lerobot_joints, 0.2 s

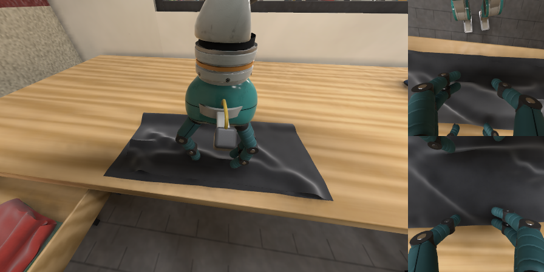R joints 107 31 -120 82 121 -52 -24, 466 -68 839, -10 2 -100, 19 98 0, 55, tips 0 -37 145, 12 36 147, -12 36 146. L joints 90 24 -89 101 81 -74 -3, 342 -42 839, 0 0 -100, 18 98 0, 55, tips 0 37 146, 12 -35 147, -12 -36 147. Torso joints 486. Base. Head -5 45. Camera 189 -7 1045, 70 -6 -71, -9 -100 0
{"right_j1.pos": 107.0, "right_j2.pos": 30.9, "right_j3.pos": -119.6, "right_j4.pos": 81.7, "right_j5.pos": 120.9, "right_j6.pos": -52.3, "right_j7.pos": -24.0, "right_grip.pos": 44, "right_thumb_x.pos": 0.0, "right_thumb_y.pos": -36.7, "right_thumb_z.pos": 145.4, "right_index_x.pos": 11.5, "right_index_y.pos": 35.6, "right_index_z.pos": 146.5, "right_middle_x.pos": -11.5, "right_middle_y.pos": 35.8, "right_middle_z.pos": 146.4, "left_j1.pos": 89.7, "left_j2.pos": 24.0, "left_j3.pos": -89.1, "left_j4.pos": 101.5, "left_j5.pos": 80.8, "left_j6.pos": -74.4, "left_j7.pos": -3.3, "left_grip.pos": 44, "left_thumb_x.pos": 0.0, "left_thumb_y.pos": 37.1, "left_thumb_z.pos": 145.6, "left_index_x.pos": 11.5, "left_index_y.pos": -35.4, "left_index_z.pos": 146.6, "left_middle_x.pos": -11.5, "left_middle_y.pos": -35.6, "left_middle_z.pos": 146.7, "t1.pos": 485.6, "forward.pos": 0.0, "left.pos": 0.0, "turn_left.pos": 0.0, "pan.pos": -5.0, "tilt.pos": 45.0}

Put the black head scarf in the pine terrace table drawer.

{"right_j1.pos": 106.1, "right_j2.pos": 30.3, "right_j3.pos": -119.7, "right_j4.pos": 81.2, "right_j5.pos": 120.3, "right_j6.pos": -51.7, "right_j7.pos": -23.7, "right_grip.pos": 44, "right_thumb_x.pos": 0.0, "right_thumb_y.pos": -36.8, "right_thumb_z.pos": 145.3, "right_index_x.pos": 11.5, "right_index_y.pos": 35.8, "right_index_z.pos": 146.5, "right_middle_x.pos": -11.5, "right_middle_y.pos": 35.9, "right_middle_z.pos": 146.4, "left_j1.pos": 88.9, "left_j2.pos": 23.8, "left_j3.pos": -89.7, "left_j4.pos": 101.1, "left_j5.pos": 79.9, "left_j6.pos": -73.9, "left_j7.pos": -3.4, "left_grip.pos": 44, "left_thumb_x.pos": 0.0, "left_thumb_y.pos": 36.6, "left_thumb_z.pos": 145.6, "left_index_x.pos": 11.5, "left_index_y.pos": -35.8, "left_index_z.pos": 146.7, "left_middle_x.pos": -11.5, "left_middle_y.pos": -35.9, "left_middle_z.pos": 146.8, "t1.pos": 485.5, "forward.pos": 0.0, "left.pos": 0.0, "turn_left.pos": 0.0, "pan.pos": -4.9, "tilt.pos": 44.8}
